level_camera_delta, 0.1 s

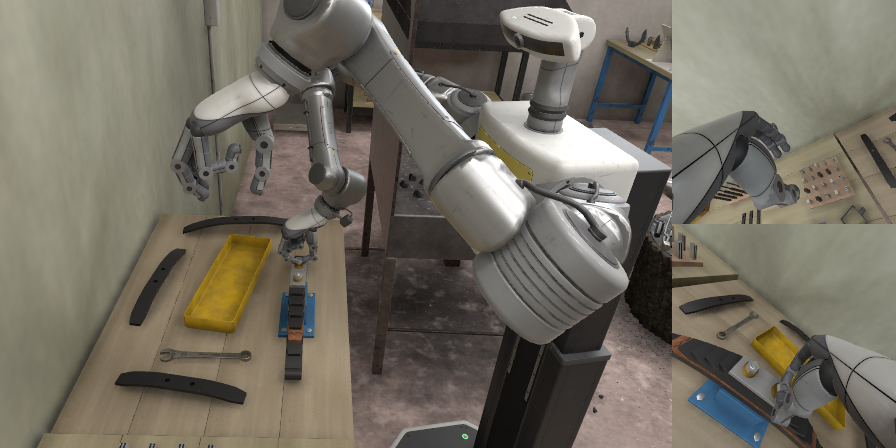R -53 789 1119, 0 100 1, -100 0 -7, 3, tips 17 37 122, 19 65 123, 7 48 68, -11 46 60. L -116 315 606, 0 100 0, 98 0 19, 49, tips 13 -18 134, 25 -83 135, 6 -83 135, -11 -44 71. Base. Camera 939, 3 52 86, 100 -5 0

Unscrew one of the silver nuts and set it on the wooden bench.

R500500501499440499497t501511497i502489495m500499501r500499501 L500500499t500500500i500500500m500500500r500500501 B500500500
